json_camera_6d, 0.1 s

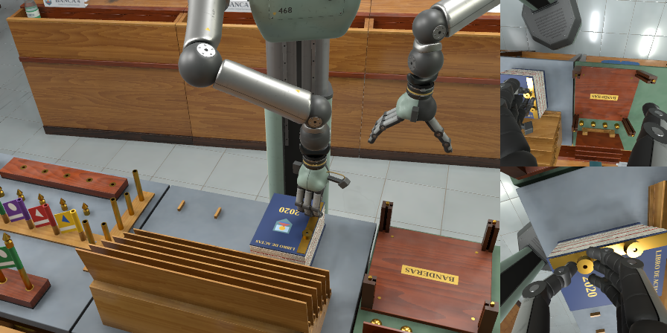R 170 107 1515, 6 79 62, -48 56 -67, 21, tips 0 -18 145, 23 13 146, 0 21 148, -23 13 145. L 398 -58 1421, 2 77 64, 94 20 -28, 126, tips 0 93 134, 23 -90 136, 0 -91 136, -23 -91 135. Base. Camera 1165, -6 -78 -62
{"right": {"position": [0.170, 0.107, 1.515], "rotation": [0.875, 0.256, -0.411, -0.480, 0.563, -0.672], "gripper": 0.021, "thumb": [0.000, -0.018, 0.145], "index": [0.023, 0.013, 0.146], "middle": [0.000, 0.021, 0.148], "ring": [-0.023, 0.013, 0.145]}, "left": {"position": [0.398, -0.058, 1.421], "rotation": [0.343, -0.607, 0.717, 0.939, 0.202, -0.279], "gripper": 0.126, "thumb": [0.000, 0.093, 0.134], "index": [0.023, -0.090, 0.136], "middle": [0.000, -0.091, 0.136], "ring": [-0.023, -0.091, 0.135]}, "base": [0.000, 0.000, 0.000]}

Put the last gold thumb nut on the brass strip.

{"right": {"position": [0.173, 0.107, 1.515], "rotation": [0.879, 0.245, -0.410, -0.472, 0.567, -0.675], "gripper": 0.006, "thumb": [0.000, -0.014, 0.144], "index": [0.023, 0.013, 0.146], "middle": [0.000, 0.012, 0.145], "ring": [-0.023, 0.013, 0.145]}, "left": {"position": [0.398, -0.058, 1.421], "rotation": [0.343, -0.607, 0.717, 0.939, 0.201, -0.280], "gripper": 0.126, "thumb": [0.000, 0.093, 0.134], "index": [0.023, -0.090, 0.136], "middle": [0.000, -0.090, 0.136], "ring": [-0.023, -0.090, 0.136]}, "base": [0.000, 0.000, 0.000]}
